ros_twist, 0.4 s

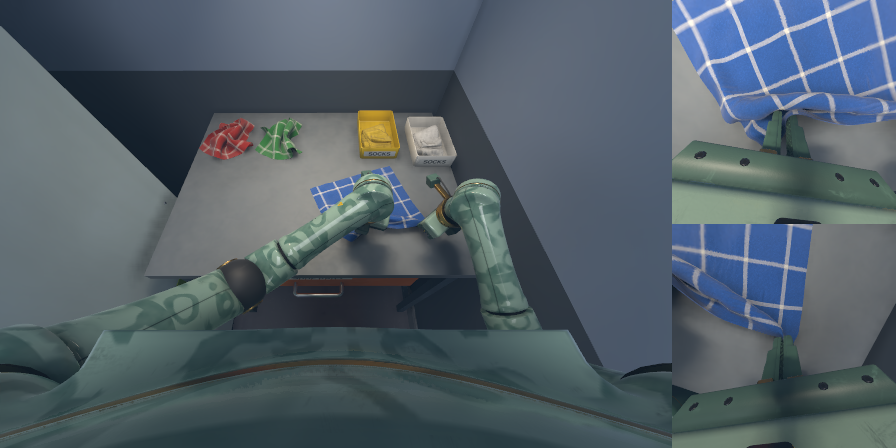R 435 -251 842, 33 5 -94, 61 -77 18, 2. L 439 -71 832, 27 0 -96, -25 -97 -7, 8. Base. Head 0 60. Camera 123 0 1384, 50 0 -87, 0 -100 0

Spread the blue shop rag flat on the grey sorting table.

right_twist: {linear: {x: 0.000, y: 0.000, z: 0.000}, angular: {x: 0.00, y: 0.00, z: 0.00}}
right_gripper: {position: 0.000}
left_twist: {linear: {x: 0.001, y: 0.002, z: 0.001}, angular: {x: 0.00, y: 0.02, z: 0.00}}
left_gripper: {position: 0.024}
cmd_vel: {linear: {x: 0.000, y: 0.000}, angular: {z: 0.000}}
head: {pan: 0.00, tilt: 0.00}
